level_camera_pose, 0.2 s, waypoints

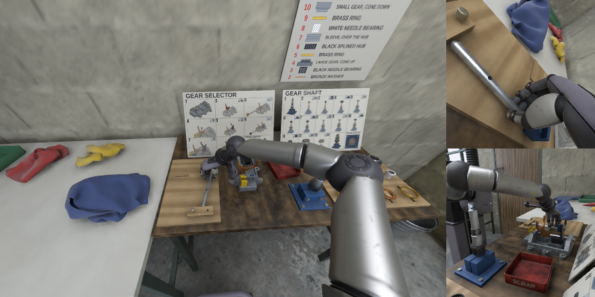R -53 495 376, 0 100 3, -99 0 14, 8, tips 13 30 104, 19 50 104, 3 50 104, -11 57 102. Base. Camera 519, 0 66 75, 100 0 0
R487624344500600503401500514008t500500500i500500500m500500500r500500500 B500500500

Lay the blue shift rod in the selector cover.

R487624344500600503401500514000t499515495i499493497m500494497
